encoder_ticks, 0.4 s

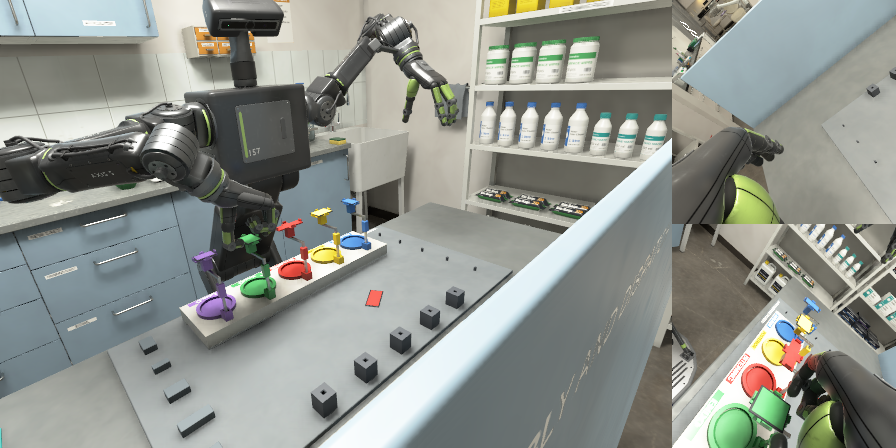R joints 79 69 -74 108 120 -73 -58, 399 -235 140, 2 5 -100, -4 100 4, 24, tips 16 20 106, 16 74 107, 6 44 74, -9 39 63, -22 39 57. L joints -7 129 28 123 102 -57 54, 414 257 300, 0 0 -100, -100 0 0, 96, tips 15 12 123, 21 -106 124, 4 -106 125, -13 -107 122, -28 -104 102. Torso joints 442. Base. Camera 961 -511 423, -70 59 -39, 66 75 -6
2944,2836,1204,3271,3413,1222,1383,24,16,20,106,16,74,107,6,44,74,-9,39,63,-22,39,57,1964,3515,2363,3453,3210,1402,2659,96,15,12,123,21,-106,124,4,-106,125,-13,-107,122,-28,-104,102,442,0,0,2048

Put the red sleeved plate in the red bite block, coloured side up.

2961,2833,1216,3270,3419,1205,1404,20,17,23,106,17,70,106,6,44,72,-9,40,64,-21,39,57,1965,3515,2363,3453,3210,1402,2659,96,15,12,123,21,-106,124,4,-106,125,-13,-107,122,-28,-104,102,442,0,0,2048
